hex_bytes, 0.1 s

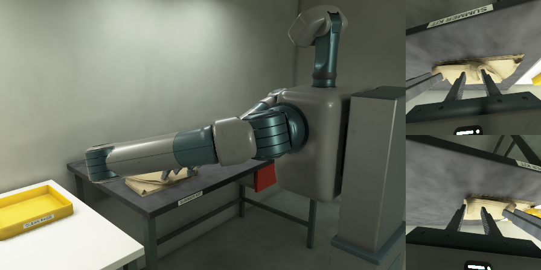R -43 518 1349, -63 69 35, -60 -15 -79, 46. L -146 517 1256, -34 69 64, -80 15 -58, 46. Base. Camera 1432, 0 27 96, 100 2 0

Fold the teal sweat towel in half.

82C7FC74F81186C8199EB82B7FE7537EF8637E99E3800800800
